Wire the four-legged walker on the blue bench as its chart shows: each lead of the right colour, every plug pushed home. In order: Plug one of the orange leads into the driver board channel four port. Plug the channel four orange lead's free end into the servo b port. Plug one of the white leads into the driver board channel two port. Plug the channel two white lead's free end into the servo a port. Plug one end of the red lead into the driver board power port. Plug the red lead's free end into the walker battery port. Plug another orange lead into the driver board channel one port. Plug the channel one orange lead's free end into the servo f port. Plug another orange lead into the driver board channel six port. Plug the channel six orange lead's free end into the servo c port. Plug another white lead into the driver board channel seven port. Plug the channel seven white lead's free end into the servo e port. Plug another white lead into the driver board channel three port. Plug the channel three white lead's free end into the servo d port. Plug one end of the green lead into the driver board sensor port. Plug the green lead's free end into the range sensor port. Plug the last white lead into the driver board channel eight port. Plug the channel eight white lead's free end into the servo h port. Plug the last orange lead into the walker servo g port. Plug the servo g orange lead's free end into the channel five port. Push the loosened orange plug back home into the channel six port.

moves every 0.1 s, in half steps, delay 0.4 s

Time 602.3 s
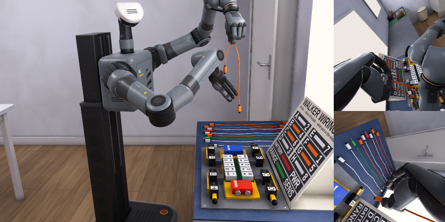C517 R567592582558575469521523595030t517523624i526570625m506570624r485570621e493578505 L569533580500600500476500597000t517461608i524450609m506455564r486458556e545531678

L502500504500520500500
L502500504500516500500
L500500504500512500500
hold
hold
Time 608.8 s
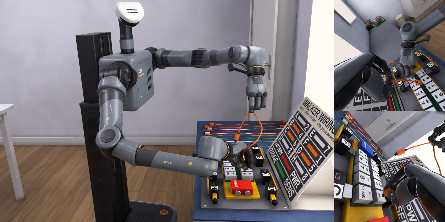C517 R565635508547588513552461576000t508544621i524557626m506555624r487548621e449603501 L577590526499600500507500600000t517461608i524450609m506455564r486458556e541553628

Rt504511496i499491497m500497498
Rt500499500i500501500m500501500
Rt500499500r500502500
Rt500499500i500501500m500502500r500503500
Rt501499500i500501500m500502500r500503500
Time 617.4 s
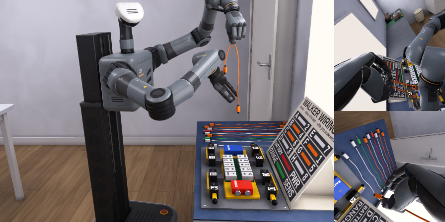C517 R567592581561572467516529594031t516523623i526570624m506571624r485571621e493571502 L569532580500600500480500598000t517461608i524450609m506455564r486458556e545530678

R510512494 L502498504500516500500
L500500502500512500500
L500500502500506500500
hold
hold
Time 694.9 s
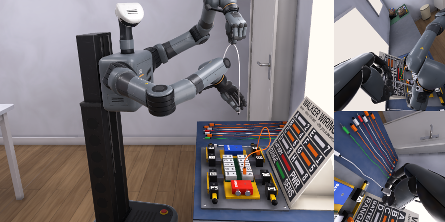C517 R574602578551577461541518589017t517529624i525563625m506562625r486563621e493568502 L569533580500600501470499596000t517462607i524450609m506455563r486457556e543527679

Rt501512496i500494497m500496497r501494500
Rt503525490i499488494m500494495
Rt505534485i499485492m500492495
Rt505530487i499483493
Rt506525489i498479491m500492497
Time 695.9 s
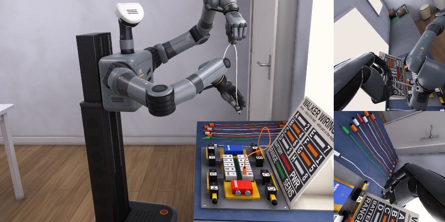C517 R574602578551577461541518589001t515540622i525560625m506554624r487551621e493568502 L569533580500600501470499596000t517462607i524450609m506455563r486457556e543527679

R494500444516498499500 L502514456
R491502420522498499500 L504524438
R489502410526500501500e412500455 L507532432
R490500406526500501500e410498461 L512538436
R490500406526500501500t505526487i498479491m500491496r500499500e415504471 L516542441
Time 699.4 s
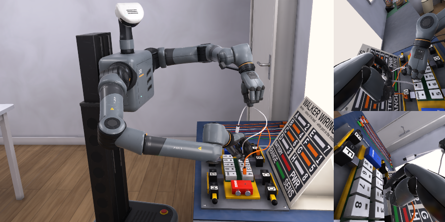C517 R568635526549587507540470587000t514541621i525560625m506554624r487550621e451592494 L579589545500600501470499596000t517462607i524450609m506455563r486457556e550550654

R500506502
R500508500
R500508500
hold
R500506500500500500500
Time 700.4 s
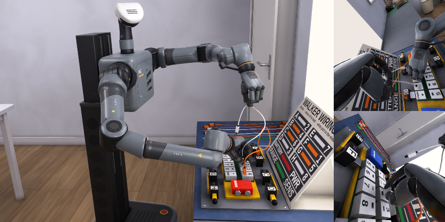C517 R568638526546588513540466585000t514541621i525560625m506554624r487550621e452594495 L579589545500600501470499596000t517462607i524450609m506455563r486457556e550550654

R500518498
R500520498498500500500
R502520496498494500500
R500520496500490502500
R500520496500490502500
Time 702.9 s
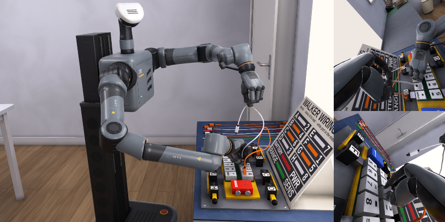C517 R567640526547587514539465585000t514543620i525561626m506554625r487550621e452596496 L579589544500600501470499596000t517462607i524450609m506455563r486457556e550550654

Rt503488503i500504499m500508499r499516500
Rt503482503i501509499m500515501r498519501
Rt503480503i501509499m500515500r499512500
Rt502480503r499506499
Ri500502500m500503500r500502499
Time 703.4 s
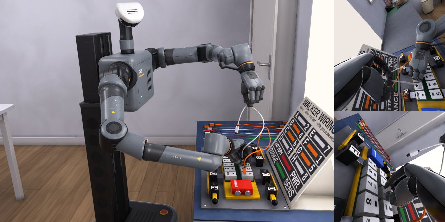C517 R567640526547587514540465585001t514542620i525562625m506556624r487554621e452596496 L579589545500600501470499596000t517462607i524450609m506455563r486457556e550550654

Rt501485502
Rt501485502m500499501
Rt501484502i500499500m500499500
Rt501483502
Rt501482501
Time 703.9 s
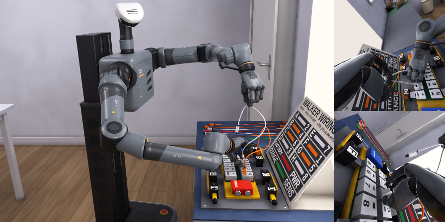C517 R568638527548587514539464585025t517529622i526571624m506571624r485570621e452596496 L579589545500600501470499596000t517462607i524450609m506455563r486457556e550550654

R492506492498502502500t501482502 L500500496
R482500491496502504500t501481502 L500496494
R472482495496500502500t500481502 L498492494
R466452505494498500500 L498488492
R465430525486496501500t499506500 L500484494
R466430543474492501500t499513499 L500478496
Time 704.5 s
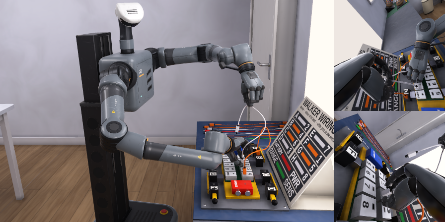C517 R568638527548587514540465585027t517527622i526570624m506570625r485570621e452595496 L579589545500600501470499596000t517462607i524450609m506455563r486457556e550550654

R468430553466488499500t499513499 L500476494
R478426555466488499500 L500478492
R490420550466488499500 L500482492
R504414546466490499500t500502500 L502484494
R511416540470492501500 L500486494
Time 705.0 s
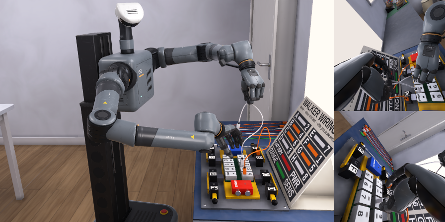C517 R558625530546589503538477590038t517516624i526570624m506570625r485570621e445581489 L579586543500600501471499596000t517462607i524450609m506455563r486457556e549548652

R515424533474492501500 L500490496
R513438528478492501500 L500494496
R511452522484494501500
R509468514490498500500
R504486506
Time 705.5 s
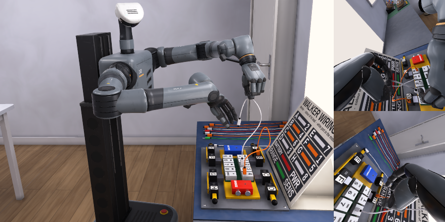C517 R557603542548585479529507595030t516523624i526570624m506570625r485570621e454562486 L579580541500600501471499596000t517462607i524450609m506455563r486457556e548546649

hold
hold
hold
hold
R500500502
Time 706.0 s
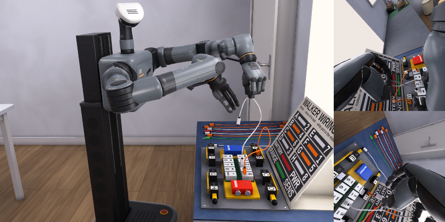C517 R560592547549582469525521595030t517524624i526570624m506570625r485570621e464559488 L579580540500600501470499596000t517462607i524450609m506455563r486457556e548545649

R500502502
hold
hold
hold
R510514494t500499500i500501500
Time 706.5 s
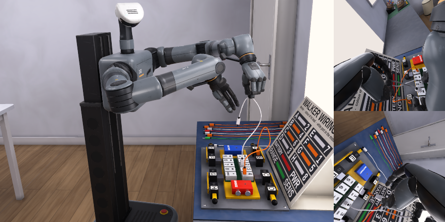C517 R560592547549582470525520595030t517524624i526570624m506570625r485570621e464559488 L579580540500600501470499596000t517462607i524450609m506455563r486457556e548545649

R519530485
R525536481
R523536481502502500500
R519530485
R516522489
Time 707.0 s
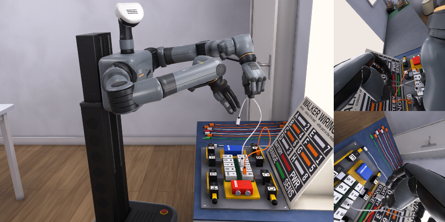C517 R561594546549582470525520595030t516523624i526570624m506570625r485570621e464560488 L579580540500600501470499596000t517462607i524450609m506455563r486457556e548545649

R508512496
R502504498
hold
hold
hold
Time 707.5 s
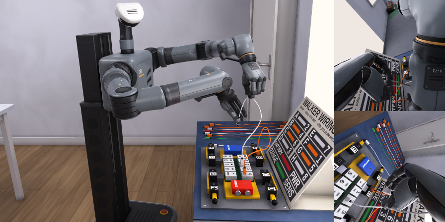C517 R567602542549582470526519595031t516523624i526571624m506570625r485570621e466565489 L579580540500600501470499596000t517462607i524450609m506455563r486457556e548545649

hold
R500500502500498504500t500506500i500496500m500495500r500495500
R500498502500496506500
R500498500500496504500i500496500m500495500
Rt500505500i500496500m500495500r500495500
Rt500505500i500496500m500495500
Rt500505500i500496500m500495500r500495500
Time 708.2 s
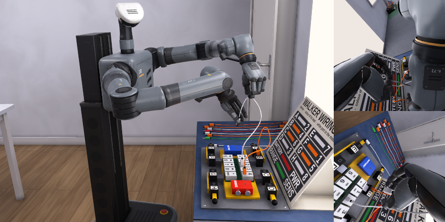C517 R567603542548583470525519595029t516524624i526570624m506569625r485570621e466565489 L579580540500600501470499596000t517462607i524450609m506455563r486457556e548545649

Rt500505500i500496500m500495500r500495500
Rt500505500i500496500m500495500r500495500
Rt500505500i500496500m500494500r500495500
Rt500500499i500499500m500494500r500495500
Rt501503499m500499499r500495500
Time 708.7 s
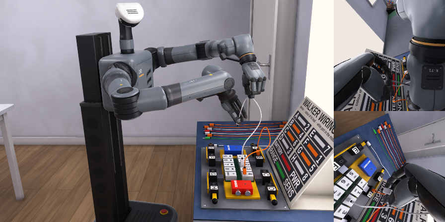C517 R567602542547583471523520595013t517532624i525563624m506561625r486562621e467565489 L579580540500600501470499596000t517462607i524450609m506455563r486457556e548545649

Rt502514495i499493497m500498498
Rt503526490i499486495m500496497
Rt504532485i498481492m500492495
Rt505528487m500492496
Ri498479491
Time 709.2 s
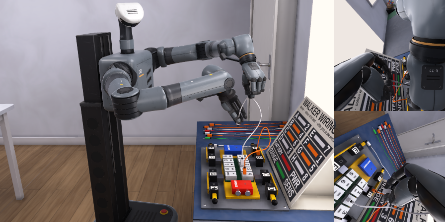C517 R567602542547583471523520595007t516535624i525561625m506554625r487554621e467565489 L579580540500600501470499596000t517462607i524450609m506455563r486457556e548545649

Rt508525488
hold
hold
hold
Lt501490495i499509494r500501501
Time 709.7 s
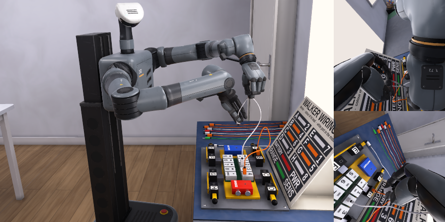C517 R567602542547583471523520595000t514542622i525561625m506554624r487552621e467565489 L579580540500600501470499596000t517462607i524450609m506455563r486457556e548546649

Lt501497497i500501497m500501504r500502504
Lt500505499i501491499m500500506r500501505
Lt500508500i501488500m500502508r500502507
Lt500509501i501488501m500501508r500502507
Lt500505501i501494501m500500505r500501505
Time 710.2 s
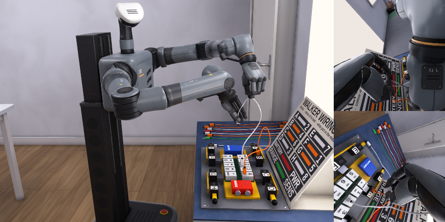C517 R567602542547584471523520595000t514542622i525561625m506554624r487552621e467565489 L579580540500600501470499596000t517462608i524450609m506455563r486457556e548546649

Rt506527487i498481493 Lm500499503
hold
hold
hold
hold
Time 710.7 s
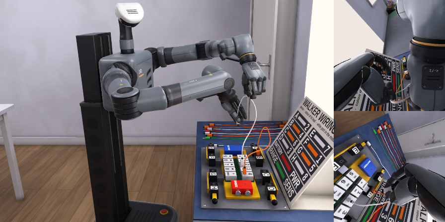C517 R567603542547583471523520595000t514542622i525561625m506553624r487552621e467565489 L579580540500600501470499596007t517470607i525437609m506456574r487460566e548545649

Ri498479491m500491496r500499500
L498496512
L499490534500504500500
R506502508504502500500 L500482558500508500500
R519506523510506500500 L499476576500510500500e507494570
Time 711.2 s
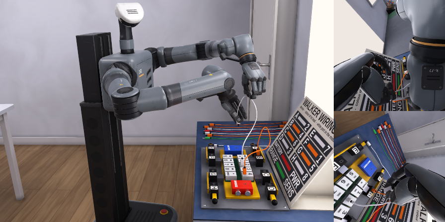C517 R567603542547583471523520595000t514543621i525563625m506554624r487552621e467565489 L579580540500600501470499596007t517470607i525437609m506456575r487460566e548545649

R533510537518510497500 L499472588500510500500e503492580
R544512544524514495500 L500472594500512502500e497496586
R548514550528516495500 L498472598500512502500e493496582
R552516554530516493500 L498476600502512502500e487498583
R554522558532516493500 L498480600502514500500e483500579
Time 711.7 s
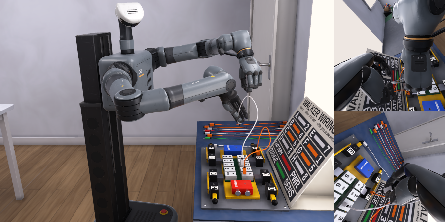C517 R568603544546585473525516595000t514543622i525562625m506554624r487551621e469567490 L578576551500600500475500597007t517470607i525437609m506456575r487460566e550545660

R554530558532518493500 L498486602500514500500e477502581
R548548550528516495500 L500492602500514502500e473502577
R533572537520510495500 L500498602502514502500
R519586521512506496500 L498504602502512502500
R506584508 L498512600502512502500
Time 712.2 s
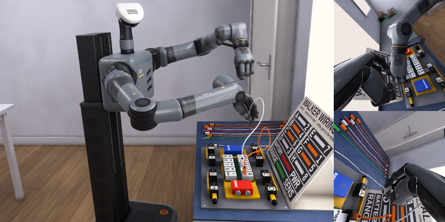C517 R584609561548587491540487590000t514543622i525562625m506554624r487551621e479577495 L578569581501600500488500599007t517470607i525437609m506456575r487460566e547544684

R500570500 L498520598500514500500
R500554498 L498534596500512500500
R500536500 L499550588502510502500e454504554
L501566576502510502500e458502544
R500502498500502500500 L500578560
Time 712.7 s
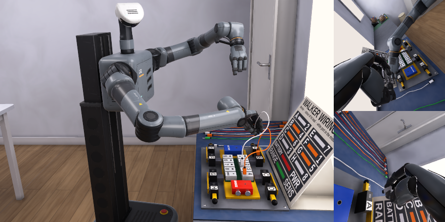C517 R590628568550587500546474585000t514543622i525562625m506554624r487551621e482590503 L577571609500600500500500600007t517470607i525437609m506456575r487460566e537546705

L500588546500504500500
L501594534500504500500
L501598522
R500500500 L503600516
L501600514
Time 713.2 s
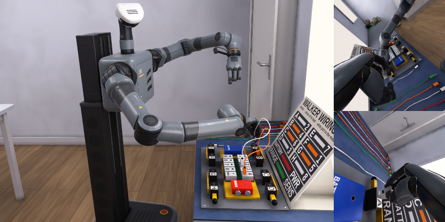C517 R591634568550587499547474585000t514543622i525562625m506554624r487551621e481594504 L577588630500600500508500600007t517470607i525437609m506456575r487460566e525548719

L500598512e498524502
L500600512
L503600514
L500598512
L500590512
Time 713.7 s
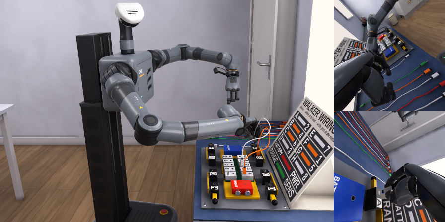C517 R591634568550587499547474585000t514543622i525562625m506554624r487551621e481594504 L577615635499600500510500600007t517470607i525437609m506456575r487460566e522555722

L500578510
L500564508
L500550506e502516496
L500532504
L500512502
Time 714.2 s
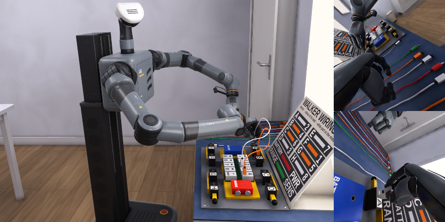C517 R591634568550587499547474585000t514543622i525562625m506554624r487551621e481594504 L577642639499600500510500600007t517470607i525437609m506456575r487460566e523565721

hold
hold
hold
R498504498508498502500 L500502498502508500500
R498508494514496503500 L500504496502516500500
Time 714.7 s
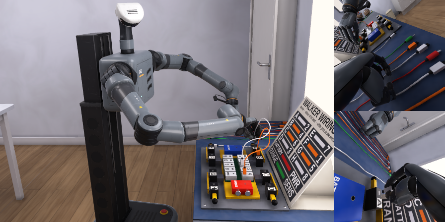C517 R591634568550587499547474585000t514543622i525562625m506554624r487551621e481594504 L578651640500600500510500600007t517470607i525437609m506456575r487460566e524570720

R500510494510496502500 L500506496
R500508496506498500500 L500506498500504500500
R498508500 L500508500
R500508502 L500508500
R500508500 L500508500
R500508500 L500508500
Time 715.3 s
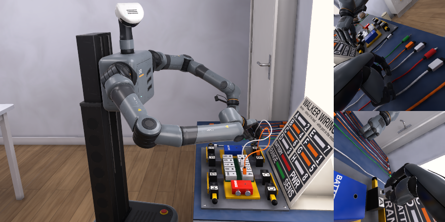C517 R590636567549587506545469584000t514543622i525562625m506554624r487551621e480597506 L578652639500600500517500599007t517470607i525437609m506456575r487460566e525572718

L500506500
hold
Li500501500
hold
hold
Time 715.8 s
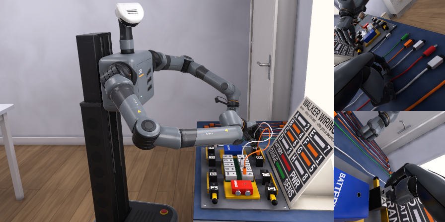C517 R590637568549587507545468583000t513544621i525562625m506553624r487551621e479599507 L578654639500600500517500598007t517470607i525437609m506456575r487460566e525573718

R500498500
R500494500502500502500
R502494500506502506500
R504496500510504510500
R504498500508502510500 Li500500501
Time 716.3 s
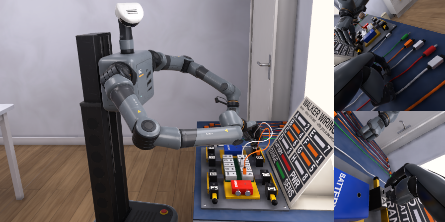C517 R590637568549587507545468583000t513544621i525562625m506553624r487551621e479599507 L578654639500600500517500598007t517470607i525437609m506456575r487460566e525573718

R502500500506502506500 Lt499499501
R502504498
R500508498
R500506500
R500506502 L500504502
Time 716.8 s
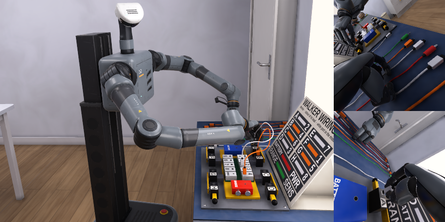C517 R591636568543589512548466580000t513544621i525562625m506553624r487551621e480599507 L578654639500600500517500598007t517470607i525437609m506456575r487460566e525573718

R500506500
R500506500
Lt500501501
Lt500501500
Li500500499
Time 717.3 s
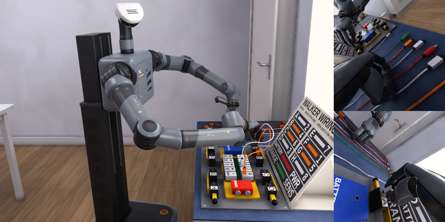C517 R591637568543589513549465580000t513544621i525562625m506553624r487551621e480599508 L578654639500600500517500598006t517469608i525437609m506456575r487460566e525573718

R500510500498504502500 Lt500502500
R500514500498508502500
R498518498 Lt501502501
R498520496
R500520496500496502500
R500520496500492502500 Li500501501
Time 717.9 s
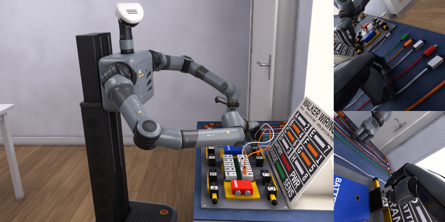C517 R591638568543589512550465579000t513544621i525562625m506553624r487551621e480599507 L578654639500600500517500598006t517469607i525437609m506456575r487460566e525573718

R500522496498490502500
R500524498498492502500
R500524498
R500522496498502502500 L500504500500500500500
R500524498498504502500
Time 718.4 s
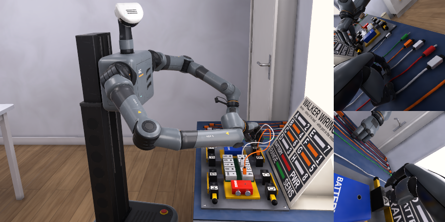C517 R591638567544589513550464579000t513545621i525563625m506554624r487551621e480600508 L577654640500600500517500598007t518470608i525437609m506456575r487460566e525573718

R500524498498506502500 L502504500t499500500
R500526496
hold
Li500499499
hold
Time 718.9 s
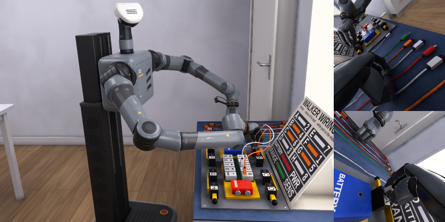C517 R591639567544589513548464580000t513545621i525563625m506554624r487551621e480601509 L577654640500600500517500598007t518471608i525438609m506456575r487460566e525573718

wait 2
Lt500498500i500502500
Lt500496500i499504501
Lt500496500
Lt500497500i499505500
Lt500497500i499505500
Li499505500
Lt500497500i499505500
